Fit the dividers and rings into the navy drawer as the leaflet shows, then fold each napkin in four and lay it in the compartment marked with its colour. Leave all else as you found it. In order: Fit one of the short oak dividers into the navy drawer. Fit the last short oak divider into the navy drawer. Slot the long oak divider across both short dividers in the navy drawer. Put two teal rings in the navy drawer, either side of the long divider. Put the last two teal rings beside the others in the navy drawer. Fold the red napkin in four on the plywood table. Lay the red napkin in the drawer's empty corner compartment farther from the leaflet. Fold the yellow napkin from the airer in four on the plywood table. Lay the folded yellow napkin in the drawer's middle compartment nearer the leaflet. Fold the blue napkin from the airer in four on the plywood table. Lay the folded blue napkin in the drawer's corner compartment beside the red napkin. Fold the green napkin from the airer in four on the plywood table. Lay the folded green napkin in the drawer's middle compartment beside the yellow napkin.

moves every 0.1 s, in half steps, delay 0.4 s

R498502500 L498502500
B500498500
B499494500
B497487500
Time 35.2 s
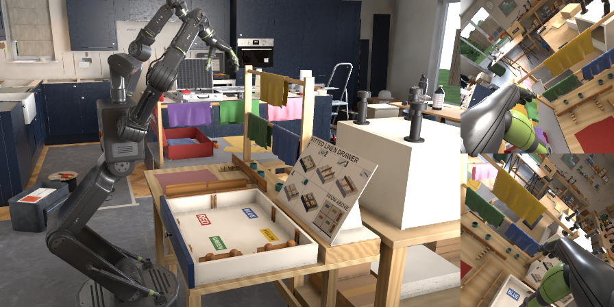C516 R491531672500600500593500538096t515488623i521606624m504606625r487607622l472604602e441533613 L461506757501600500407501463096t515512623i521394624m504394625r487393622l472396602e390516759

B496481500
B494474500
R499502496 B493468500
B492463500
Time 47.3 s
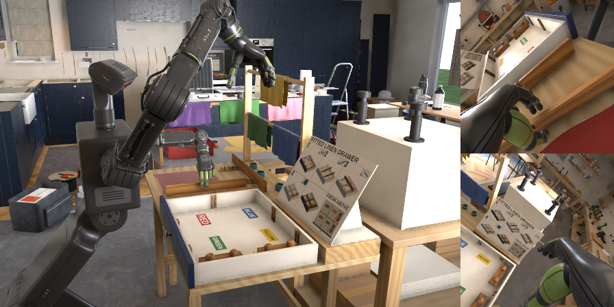C516 R514531543500600499593500538096t515488623i521606624m504606625r487607622l472604602e464533483 L469664697500600500474500597028t515474625i524432625m506430625r490459566l478461560e396614698

Lt500496500i500505500m501504500
Lt500496500i500505500m501504500
Lt500495500i500505500m500504500
Lt500495500i500505500m500505500
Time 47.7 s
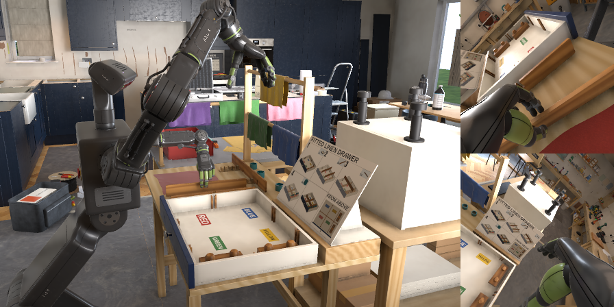C516 R514531543500600499593500538096t515488623i521606624m504606625r487607622l472604602e464533483 L469664697500600500474500597018t515469625i524437625m506435625r490459566l478461560e396614698

Lt500495500i500505500m500505500
Lt500500499i500501499m500505500
Lt500500499m500505500
Lt500496499i499503499m499500500
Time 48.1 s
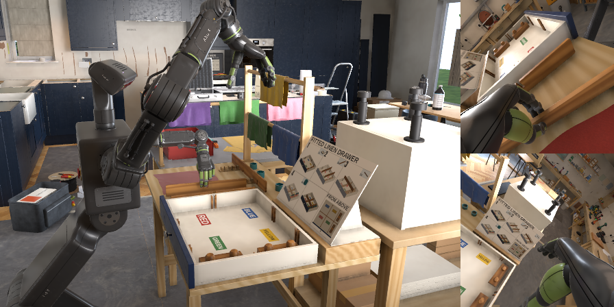C516 R514531543500600499593500538096t515488623i521606624m504606625r487607622l472604602e464533483 L469664697500600500474500597007t515464625i524443626m506440625r490459566l478461560e396614698

Lt501483495i498508498m499504497r500500498l501500498
Lt503471488i497514495m499510494r500500497l501500497
Lt504465483i496519492m499515491
Lt504467484r500500497l501500497
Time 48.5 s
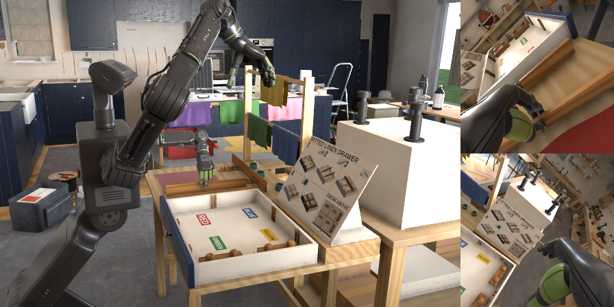C516 R514531543500600499593500538096t515488623i521606624m504606625r487607622l472604602e464533483 L469664697500600500474500597006t515465625i524444625m507444626r490459566l478461560e396614698

Lm500515492r500500497
Lt504467483l500500498
Lm500514493r500500497l500500498
hold
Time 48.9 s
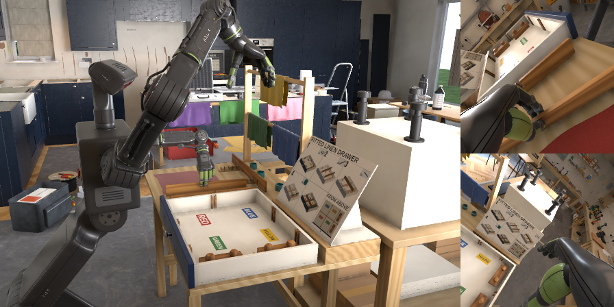C516 R514531543500600499593500538096t515488623i521606624m504606625r487607622l472604602e464533483 L469664697500600500474500597002t515462624i526445626m505444625r490460563l479461557e396614698

Lr500499497l500499498
hold
hold
L500494500t505467483m498515492r499499498l500499498
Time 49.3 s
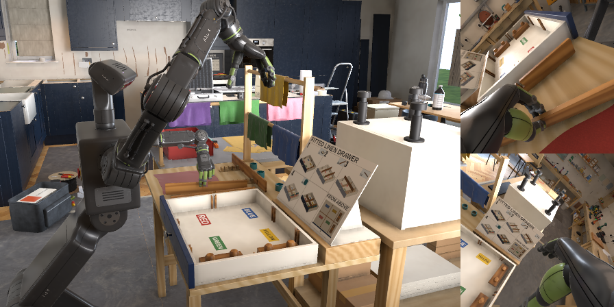C516 R514531543500600499593500538096t515488623i521606624m504606625r487607622l472604602e464533483 L469664697500600500474500597002t515462624i527447625m508444625r490460560l479461554e396614698

L500486498
L500474498
L500466500t506467483i493518491r500498499l500499499
L500454500
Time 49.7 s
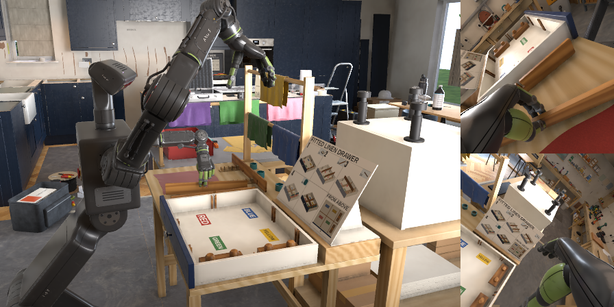C516 R514531543500600499593500538096t515488623i521606624m504606625r487607622l472604602e464533483 L469664697500600500474500597002t515462624i527447625m507444625r490459557l479460552e396614698

L498444498
L500432498
L499426496t504468484i502520491m500511494e503468508
L502430488
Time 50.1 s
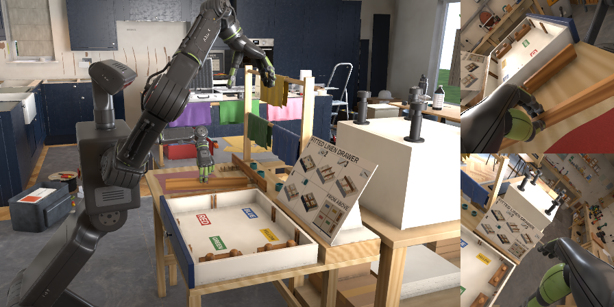C516 R514531543500600499593500538096t515488623i521606624m504606625r487607622l472604602e464533483 L469657697500600500474500597002t515461624i519445626m505444625r490457556l478458551e396611699

L505442475500498500500t500468484i500522490m500509495
L511466450
L517486433500496500500i494518491m499514493
L519498421498494500500
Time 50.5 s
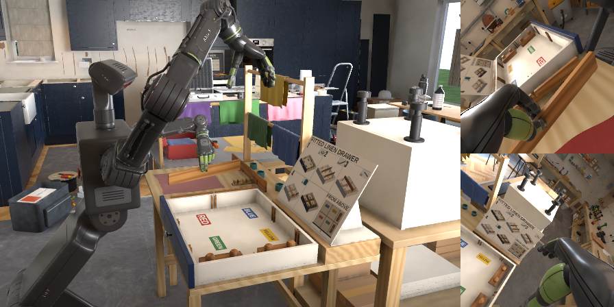C516 R514531543500600499593500538096t515488623i521606624m504606625r487607622l472604602e464533483 L469640695500600500474500597002t519462624i526445626m506445625r490457556l478458550e396606700

L521500418498494500500
L519500419500496500500
L519502419500496500500
L519502419500496500500t500468484i498520491m497512493
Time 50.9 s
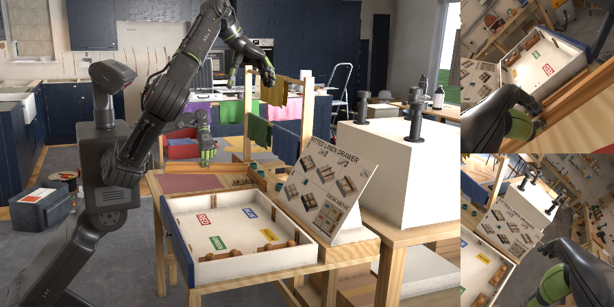C516 R514531543500600499593500538096t515488623i521606624m504606625r487607622l472604602e464533483 L473637683500600500471500596002t517461624i521445626m508445625r490457556l478458550e397606700

L519500419498496500500e525504492
L521500418498496498500
L521500418500496498500i494516492m497514492
L519500419500494500500t505468484i493513494m496517491
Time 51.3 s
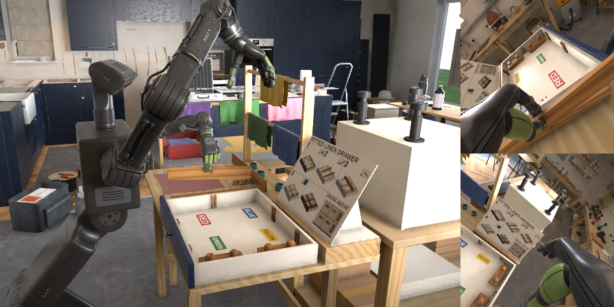C516 R514531543500600499593500538096t515488623i521606624m504606625r487607622l472604602e464533483 L477637666499600501468499595002t517462624i522445626m509445625r490457556l478458550e402609699

L519500419
L519500419500496498500t511469485m499520490
L519500419500496498500t512469485i498517492m505517491
L519502421500494500500i498521490m505514493
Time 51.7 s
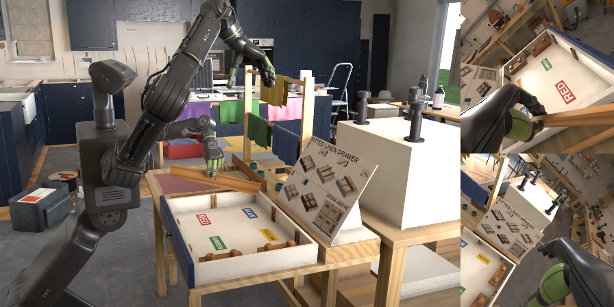C516 R514531543500600499593500538096t515488623i521606624m504606625r487607622l472604602e464532483 L482637648499600500465500594000t509461623i525450624m506441626r490457556l478458550e409610696

L519502421e547500475
L519500419500496498500t503468484m497513493
L519500419500496498500i495518491
L519500419500494500500
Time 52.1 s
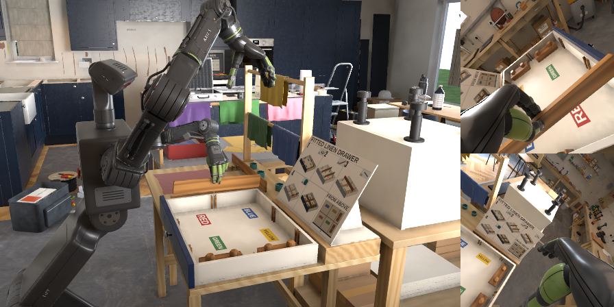C516 R514531543500600499593500538096t515488623i521606624m504606625r487607622l472604602e464532483 L486637631499600500462500592002t516462624i519445626m508445624r490457556l478458550e419612691

L517502423
L515506435500496498500t506468484i492513493m496517491
L511512450
L506516469t510468484i493513494m497518490
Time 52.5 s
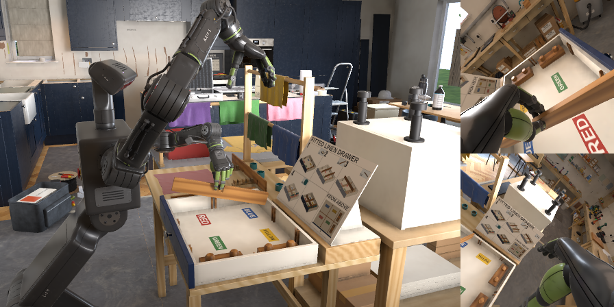C516 R514531542500600499593500538096t515488623i521606624m504606625r487607622l472604602e464533483 L491637613499600500458499591001t514462624i528449624m509443625r490457556l478458550e430612684

L502520484t510468485i495516493
L501520494
L499514496i497520490m503514492
Li497522489m503511494
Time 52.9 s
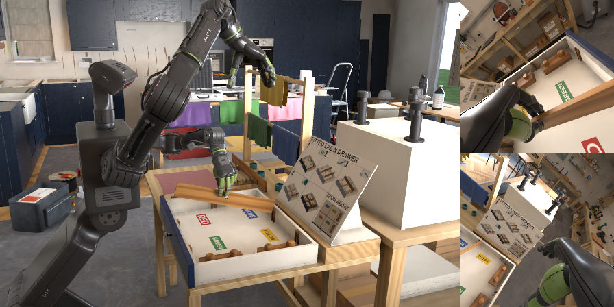C516 R514531542500600500593500538096t515488623i521606624m504606625r487607622l472604602e464533483 L494639602500600500457500590002t512461624i524446625m504443625r490457556l478458550e437613677

L498502500
hold
hold
Lt504467484
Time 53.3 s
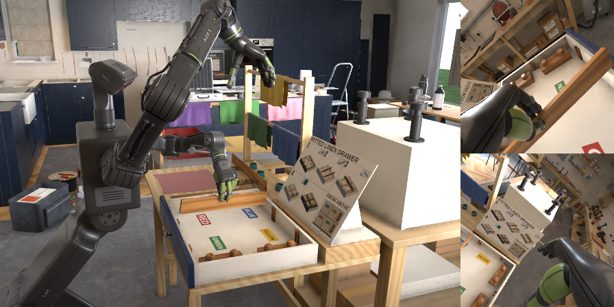C516 R514531542500600500593500538096t515488623i521606624m504606625r487607622l472604602e464533483 L494642601500600500457500590002t516462625i521445626m506446624r490457556l478458550e437615677

L498500500500498500500
L498500500500500500500
L498498500
L498494500502504498500
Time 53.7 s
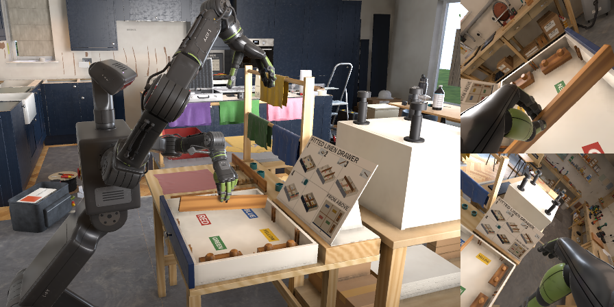C516 R514531542500600500593500538096t515488623i521606624m504606625r487607622l472604602e464533483 L494642601500600500457500590002t516462625i521445626m505446624r490457556l478458550e437615677

L498492500501506496500
L498490500501506494500t503468484m500511495
L498490500503506495500
L498490500503508495500
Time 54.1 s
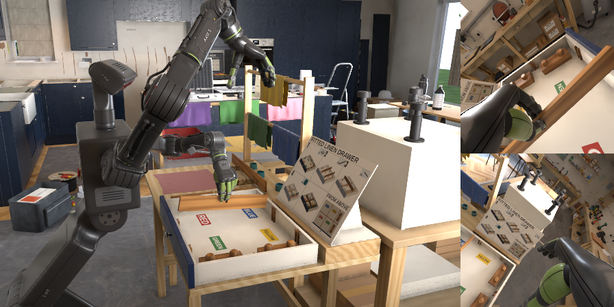C516 R514531542500600500593500538096t515488623i521606624m504606625r487607622l472604602e464533483 L494641601500600501457500591002t516462625i521445626m505446624r490457556l478458550e437615677

L498492498503508495500
L498496500503508495500
L496500501503508495500
L496502501501508496500
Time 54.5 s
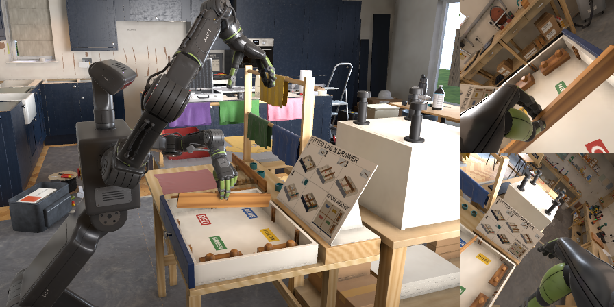C516 R514531542500600500593500538096t515488623i521606624m504606625r487607622l472604602e464533483 L494639601505600503463499593002t515462624i522445625m507445625r490457556l478458550e438613677

L498504498501506494500
L498508498503506493500
L498510500503508495500
L498508500503508495500
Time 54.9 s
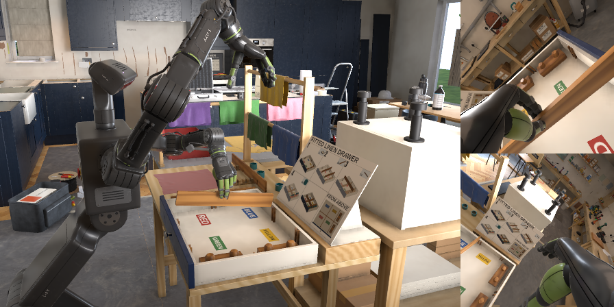C516 R514531542500600500593500538096t515488623i521606624m504606625r487607622l472604602e464533483 L494639601507600504468499595002t515462624i522445625m507445625r490457556l478458550e438613677

L498508500501508496500
L498508498501508496500
L498508500503506495500
L498506500503506495500
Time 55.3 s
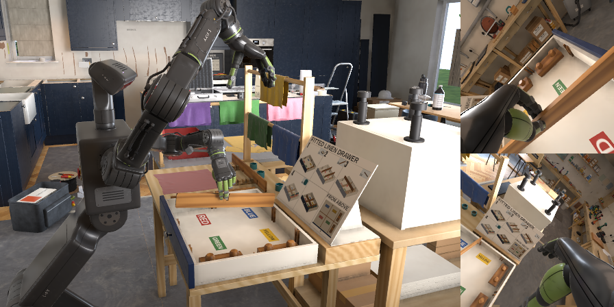C516 R514531542500600500593500538096t515488623i521606624m504606625r487607622l472604602e464533483 L494640601512599506473498596002t515462624i522445625m507445625r490457556l478458550e438614677

L498504500
L498504500500502498500
L498504500500502498500
L498502500502502498500
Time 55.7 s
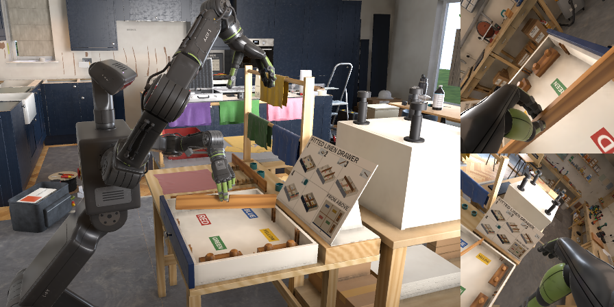C516 R514531542500600500593500538096t515488623i521606624m504606625r487607622l472604602e464533483 L494641601515599507478497597002t515462624i522445625m507445625r490457556l478458550e438614676

hold
Lt503468485m499512493
hold
hold
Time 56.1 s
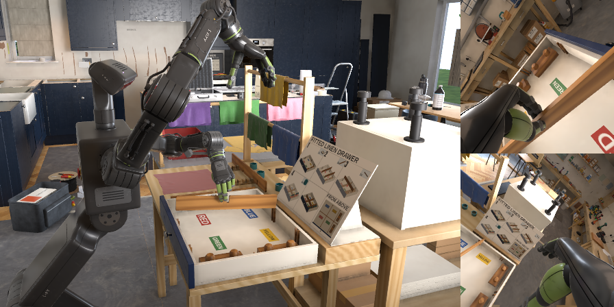C516 R514531542500600500593500538096t515488623i521606624m504606625r487607622l472604602e464533483 L494642601516598507479496598002t515462624i522445625m507445625r490457556l478458550e438614677

hold
L498502500
hold
L496502501i498519491m497513493
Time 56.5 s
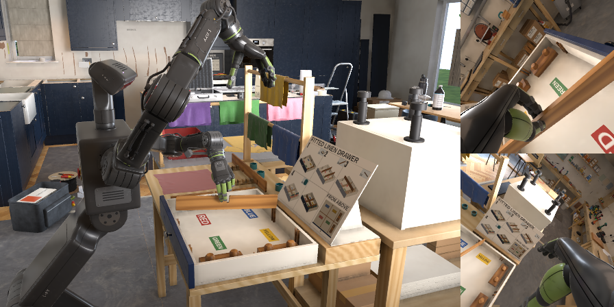C516 R514531542500600500593500538096t515488623i521606624m504606625r487607622l472604602e464533483 L494642601516598507479496598002t514462625i522446625m508445625r490457556l478458550e438614676

hold
hold
hold
Lt506468485i498520490m501512494
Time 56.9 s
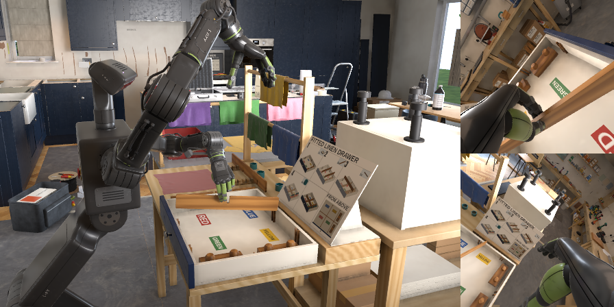C516 R514531542500600500593500538096t515488623i521606624m504606625r487607622l472604602e464533483 L494642601516598507479496598002t513462624i521446625m507444625r490457556l478458550e438614677

Ri501500500r500492501l500499501
Ri502500500m501500500r500462496l502480507
Rm502500500r502437471l505448498 Li496517492m499513493
Ri502500500m502500500r502447450l507438471
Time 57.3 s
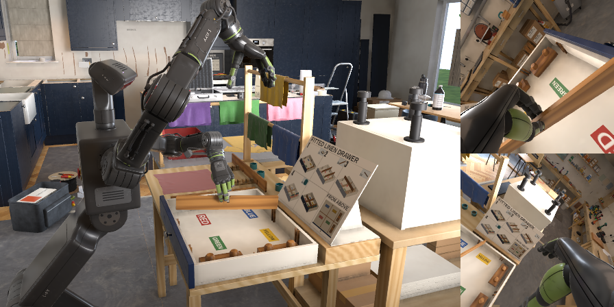C516 R514531542500600500593500538096t515488623i521606624m504606625r487607622l472604602e464533483 L494642601516598507479496598002t513462624i522446625m505445625r490457556l478458550e437614677

Rr502475452l505460452 Li495514493
Rl502487464 Lt509467485i493510496
Rr501500492l500500483
Rr501500498 Li494513494m502514493
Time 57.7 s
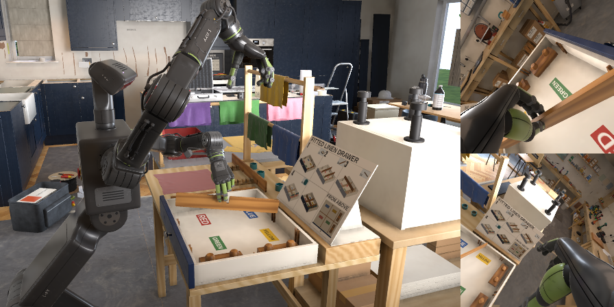C516 R514531542500600500593500538096t515488623i523605624m506606625r489544594l477551599e464533483 L494642601516598507479496598001t511463625i528450624m504444625r490457556l478458550e437614677

R498502498r500500498l500501497 Lt510468485i494517492
R499502494 Li494518491
R502500484502500498500 Li495519491m498515492
R504500471503500495500e489508477 Li496520490
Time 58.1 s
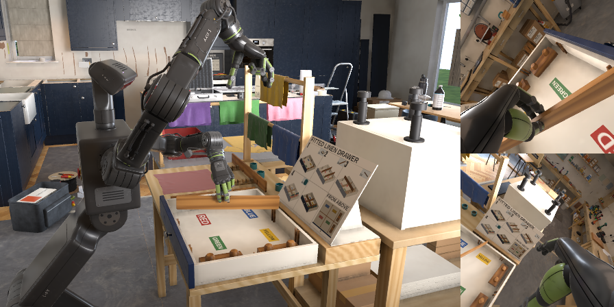C516 R514531542500600500593500538096t515488623i524605624m506606625r490540568l478538561e464533483 L494642601516598507479496598002t512462624i526446626m504444625r490457556l478458550e437614677

R506504459505498495500l501500500e481512468
R509506446507496495500e480518460 Lm502511494
R511508436507496493500e479526454
R512514430509496493500e477534449 Lt504468484i494518490
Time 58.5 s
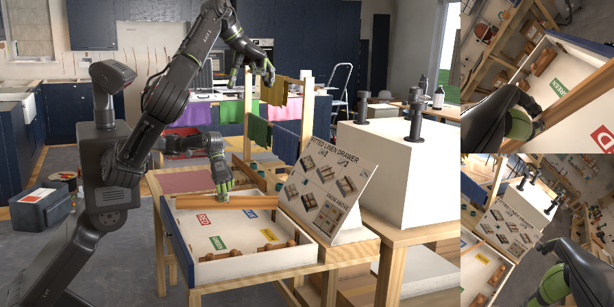C516 R515531539501600501593499538096t515488623i524605624m506606625r490540566l478539560e463534481 L494642601516598507479496598002t514462625i522446626m503445625r490457556l478458550e437614677

R513522423511494492500e476544445
R515530419515492490500e475554441
R517538421515490490500e475562441 Li496521490m501512494
R520550424516486488500e480574442
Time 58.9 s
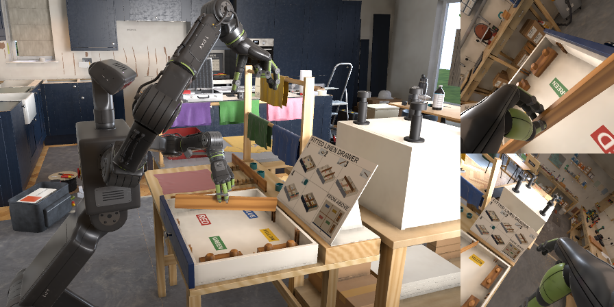C516 R519533524506600508591491540096t515488623i524605624m506606625r490540566l479539560e459539471 L494642601516598507479496598002t515462625i523446625m505444625r490457556l478458550e437614677

R521560434518482487500e486584447
R523570448520480487500e492592455 Lt504468485i494519491m499513493
R528576468522478485500e501598464
R531580494524474482500e510608474
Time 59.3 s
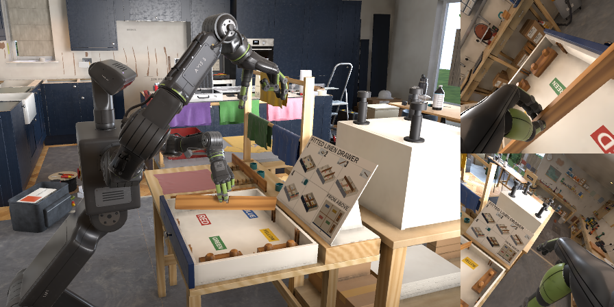C516 R523540510512597519587480546096t515488623i524605624m506606625r490540566l479539560e454553458 L494642601516598507479496598002t515462625i525447625m507444625r490457556l478458550e437614677

R531582520523470480500e525608488
R531580546525466478500e531608502 Lt506467484m497514492
R531574572525464476500e545604516
R532568594523464477500e555600533
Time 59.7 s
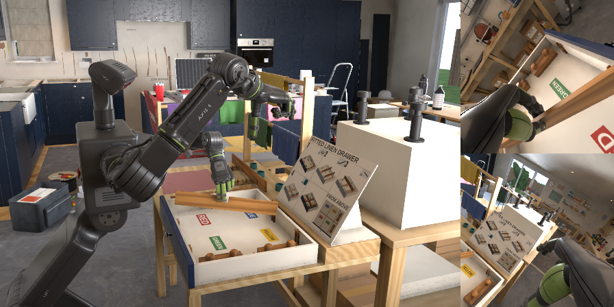C516 R529556503518591538575463555096t515488623i524605624m506606625r490540566l479539560e455574450 L494642601516598507479496598002t514463625i524447625m509444625r490457556l478458550e437614677

R528562613521464479500e568590549
R530568623516466488500
R529572631507468493500
R527578635498470498500e575550584
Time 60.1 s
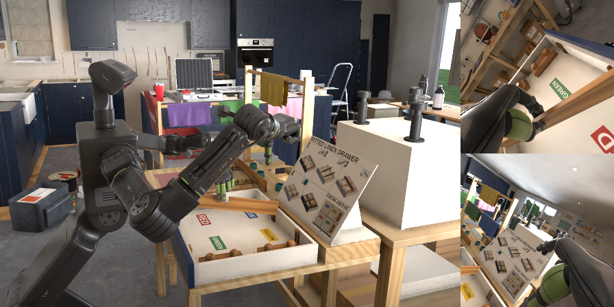C516 R537572521519577560548439563096t515488623i524605624m506606625r490540566l479539560e464597453 L494642601516598507479496598002t515463625i524448625m509445625r490457556l478458550e437614677

R522588638488470502500e571534589 Lt507467484m496514492
R514590637480470503500e568520593 L498502500
R503590635472472504500e562508596
R494584628468474503500e554498595
